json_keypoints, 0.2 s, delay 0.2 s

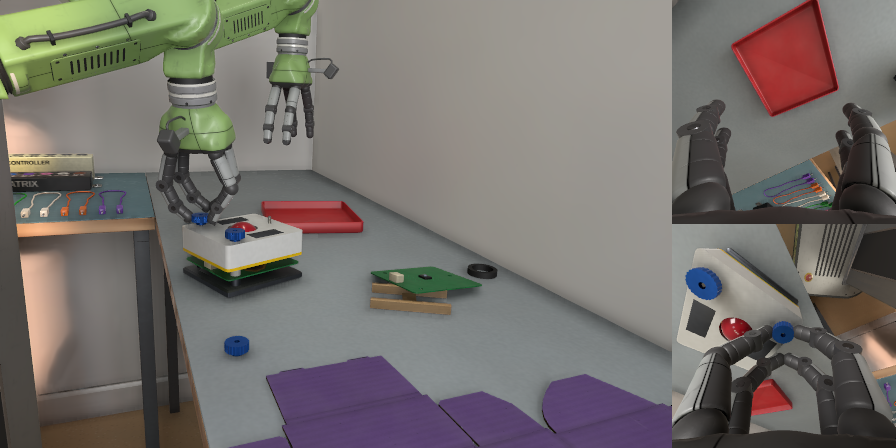R 288 108 93, -2 20 -98, -99 -10 0, 19, tips 19 -18 146, 18 17 146, -18 5 146, -18 -6 146. L 298 444 170, 0 0 -100, 0 -100 0, 126, tips 18 74 147, 18 -74 147, -18 -74 147, -18 74 147. Base. Camera 632 -545 270, -22 94 -26, 97 24 4
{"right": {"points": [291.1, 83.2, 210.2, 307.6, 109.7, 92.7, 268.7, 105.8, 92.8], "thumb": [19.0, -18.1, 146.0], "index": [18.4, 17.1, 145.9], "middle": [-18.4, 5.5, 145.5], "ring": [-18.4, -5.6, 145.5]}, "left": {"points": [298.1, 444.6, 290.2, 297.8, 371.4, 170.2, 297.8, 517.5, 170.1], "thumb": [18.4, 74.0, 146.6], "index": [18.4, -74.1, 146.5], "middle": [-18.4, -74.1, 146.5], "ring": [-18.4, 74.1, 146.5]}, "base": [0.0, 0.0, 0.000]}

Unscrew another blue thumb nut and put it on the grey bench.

{"right": {"points": [297.7, 88.5, 209.8, 281.5, 110.3, 92.3, 269.9, 89.0, 92.4], "thumb": [18.8, -9.0, 143.0], "index": [18.4, 2.7, 140.6], "middle": [-18.4, -7.3, 138.9], "ring": [-18.4, 7.1, 139.0]}, "left": {"points": [297.9, 444.7, 290.1, 297.8, 371.6, 170.1, 297.8, 517.7, 170.1]}, "base": [-0.1, 0.1, 0.000]}
